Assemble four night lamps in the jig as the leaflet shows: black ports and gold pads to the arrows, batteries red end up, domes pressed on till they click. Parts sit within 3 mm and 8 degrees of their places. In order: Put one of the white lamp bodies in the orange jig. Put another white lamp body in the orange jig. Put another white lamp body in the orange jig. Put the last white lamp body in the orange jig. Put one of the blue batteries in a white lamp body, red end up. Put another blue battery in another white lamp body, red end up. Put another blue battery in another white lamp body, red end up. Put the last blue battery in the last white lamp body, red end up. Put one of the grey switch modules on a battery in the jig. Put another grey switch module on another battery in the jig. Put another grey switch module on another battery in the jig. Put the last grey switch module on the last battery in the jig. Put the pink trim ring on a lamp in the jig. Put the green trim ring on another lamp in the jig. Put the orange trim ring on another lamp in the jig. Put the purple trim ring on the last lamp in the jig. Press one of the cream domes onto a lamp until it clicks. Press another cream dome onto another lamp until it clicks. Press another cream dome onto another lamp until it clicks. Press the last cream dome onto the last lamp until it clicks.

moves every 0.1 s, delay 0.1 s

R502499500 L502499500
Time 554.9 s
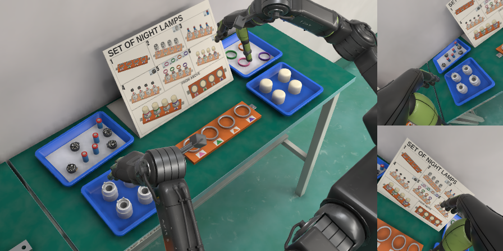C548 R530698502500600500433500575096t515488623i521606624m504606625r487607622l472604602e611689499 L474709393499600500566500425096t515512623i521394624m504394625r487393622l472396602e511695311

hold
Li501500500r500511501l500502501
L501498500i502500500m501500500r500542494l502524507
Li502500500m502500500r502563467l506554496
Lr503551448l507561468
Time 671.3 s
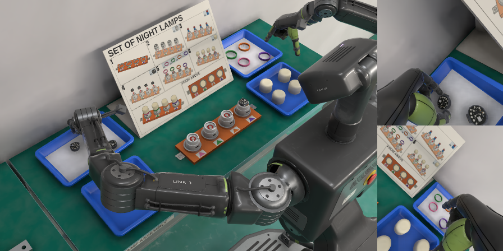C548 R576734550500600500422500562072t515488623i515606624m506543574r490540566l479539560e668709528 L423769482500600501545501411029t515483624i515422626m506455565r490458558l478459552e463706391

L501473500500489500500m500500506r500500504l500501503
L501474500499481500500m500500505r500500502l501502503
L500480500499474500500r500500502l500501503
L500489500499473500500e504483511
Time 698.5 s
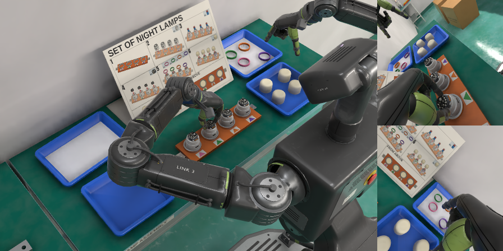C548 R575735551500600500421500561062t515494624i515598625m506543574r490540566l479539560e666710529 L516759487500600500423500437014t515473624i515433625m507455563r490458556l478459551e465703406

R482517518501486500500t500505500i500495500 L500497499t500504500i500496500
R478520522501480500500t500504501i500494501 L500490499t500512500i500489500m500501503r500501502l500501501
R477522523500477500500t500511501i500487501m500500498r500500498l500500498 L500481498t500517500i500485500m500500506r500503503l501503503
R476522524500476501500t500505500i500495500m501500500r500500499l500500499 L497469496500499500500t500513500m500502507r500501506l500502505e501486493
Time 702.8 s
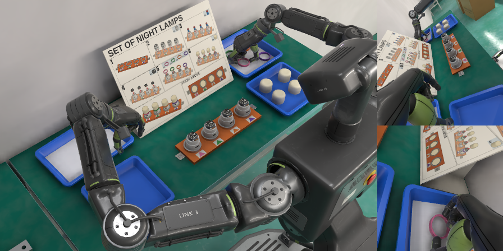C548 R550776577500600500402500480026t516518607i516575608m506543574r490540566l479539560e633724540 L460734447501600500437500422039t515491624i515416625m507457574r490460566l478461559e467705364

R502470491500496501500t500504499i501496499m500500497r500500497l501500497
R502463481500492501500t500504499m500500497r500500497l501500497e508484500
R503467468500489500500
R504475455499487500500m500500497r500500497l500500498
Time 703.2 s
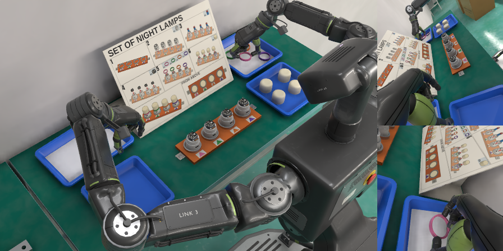C548 R551763572499600501404500472025t516519607i517574608m506544570r490540562l479539556e636719540 L460734447501600500437500422039t515491624i515416625m507457574r490460566l478461559e467705364

R505485448499486500500
R504490447500485500500i500495499m500500497r500501497l500501498
R502494446500485500500
R499495445499485500500e501498500
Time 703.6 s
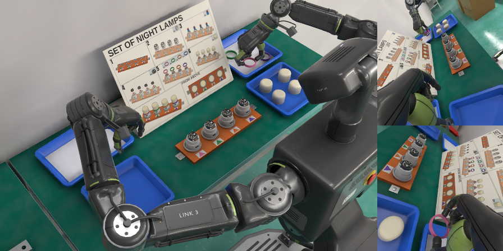C548 R552757550500600501412500452025t516519607i516574608m506544567r490540559l479540554e642718539 L460734447501600500437500422039t515491624i515416625m507457574r490460566l478461559e467705364

R493496446499485500500m500501498r500501499l500501499e492496502
R487495447499485500500 Le501496499
R482495450499486500500 L500498500
R477495452499486500500
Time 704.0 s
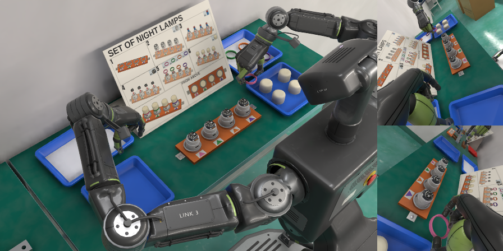C548 R548756527500600500425500434026t516519607i516574608m506545564r490541558l478541552e636717540 L460734447501600500437500422039t515491624i515416625m507457574r490460566l478461559e468704364

R473497454499485500500
R469496455500485500500
R467495458500486500500
R465495460500486500500e447497494
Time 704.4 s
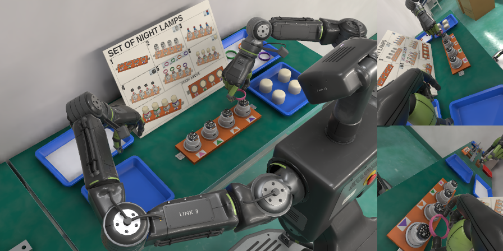C548 R535754507500600500441501419026t516519607i516574608m506545564r490541558l478541552e617717541 L460734447501600500437500422039t515491624i515416625m507457574r490460566l478461559e467704364

R463496462500485501500e446495490
R462497463500485501500e445497485
R462497462499486501500e444500480
R462498463499486501500e446499476
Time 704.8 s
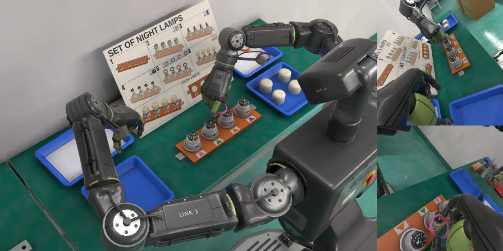C548 R518753491501600500460500408026t516519607i516574608m506545564r490541558l478541552e593716534 L460734447501600500437500422039t515491624i515416625m507457574r490460566l478461559e468704364

R465501466500488501500
R471505471501490501500
R480509479500494501500
R490510489
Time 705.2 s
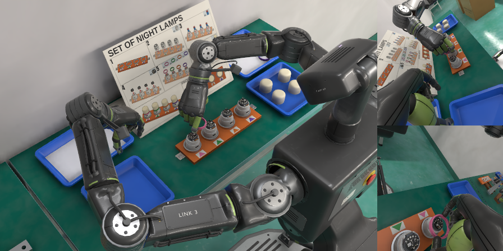C548 R504755477500600500477500403026t516519607i516574608m506545564r490541558l478541552e575717524 L459734447501600500437500422039t515491624i515416625m507457574r490460566l478461559e467704364

R497506496
hold
hold
hold
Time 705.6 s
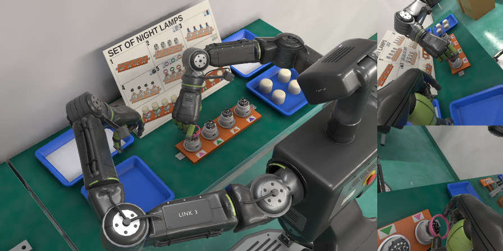C548 R502757475500600500477500403026t516519607i516574608m506545564r490541558l478541552e574718523 L460734447501600500437500422039t515491624i515416625m507457574r490460566l478461559e467704364

R502501500500500500500
R502504499
R502506499
R501507500
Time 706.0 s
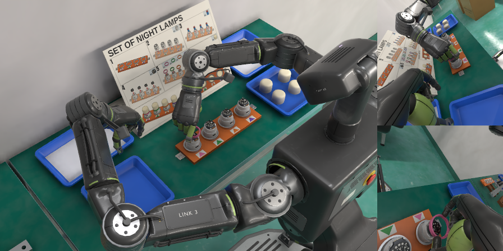C548 R502759475500600500477500403026t516519607i516574608m506545564r490541558l478541552e574719523 L460734447501600500437500422039t515491624i515416625m507457574r490460566l478461559e468704364

R501508500
R501508500
R502508500
R502508500
